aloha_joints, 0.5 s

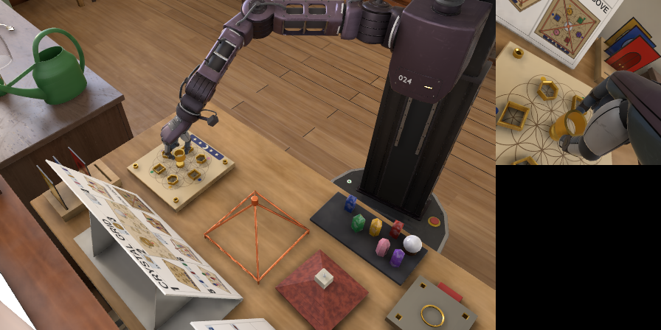R joints 100 63 -120 72 74 -43 47, 579 -457 64, 0 0 -100, 91 -42 0, 16, tips 13 20 104, 12 58 105, 5 38 53, -9 35 48, -18 35 43. Torso joints 572. Base. Camera 1073 186 881, -52 -42 -75, -59 81 -5
[1.751, 1.091, -2.087, 1.253, 1.290, -0.752, 0.815, 0.19, 0.013, 0.020, 0.104, 0.012, 0.058, 0.105, 0.005, 0.038, 0.053, -0.009, 0.035, 0.048, -0.018, 0.035, 0.043, 0.572, 0.000, 0.000, 0.000]

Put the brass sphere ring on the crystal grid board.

[1.714, 1.082, -2.085, 1.222, 1.288, -0.715, 0.810, 0.00, 0.014, 0.033, 0.100, 0.014, 0.044, 0.101, 0.005, 0.038, 0.053, -0.009, 0.035, 0.047, -0.018, 0.035, 0.043, 0.572, 0.000, 0.000, 0.000]
